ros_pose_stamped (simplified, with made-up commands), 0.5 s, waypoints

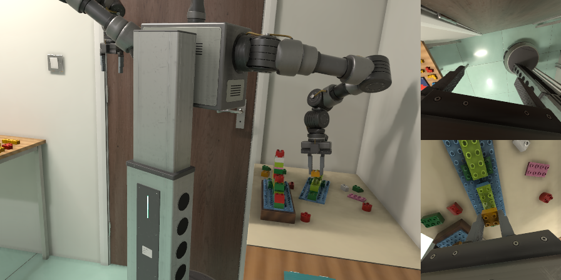R 347 -406 93, -12 -16 -98, 11 -98 14, 30. L 140 545 426, 0 0 -100, 0 -100 0, 110. Base. Camera -896 -687 496, 82 52 -24, 55 -84 6
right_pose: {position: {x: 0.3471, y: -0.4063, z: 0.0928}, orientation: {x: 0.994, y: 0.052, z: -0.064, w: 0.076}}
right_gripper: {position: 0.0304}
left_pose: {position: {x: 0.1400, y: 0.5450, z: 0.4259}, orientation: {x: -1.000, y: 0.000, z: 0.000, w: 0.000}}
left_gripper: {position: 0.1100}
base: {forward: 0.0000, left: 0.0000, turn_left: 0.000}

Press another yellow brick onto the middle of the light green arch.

right_pose: {position: {x: 0.3588, y: -0.4054, z: 0.0886}, orientation: {x: 0.992, y: 0.071, z: -0.064, w: 0.079}}
right_gripper: {position: 0.0002}
left_pose: {position: {x: 0.1400, y: 0.5451, z: 0.4257}, orientation: {x: -1.000, y: 0.000, z: 0.000, w: 0.000}}
base: {forward: 0.0001, left: 0.0000, turn_left: 0.000}
